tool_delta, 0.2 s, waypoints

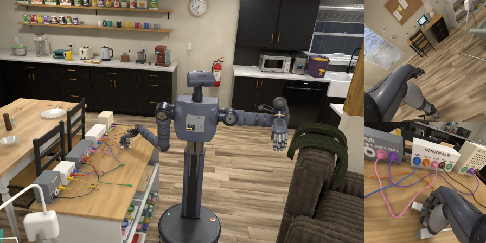R -450 1195 2047, -18 94 -30, -86 0 52, 0, tips 17 37 106, 19 53 108, 7 44 69, -10 40 61, -21 40 55. L 529 725 1337, 0 100 0, 12 0 99, 96, tips 15 12 123, 21 -106 124, 4 -106 125, -13 -107 122, -28 -104 102. Base. Camera 1198, 2 42 91, 100 -4 0

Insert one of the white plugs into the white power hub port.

R504500491t500503499i500497499m500500499r500500500l500500500 L500500500 B500500500
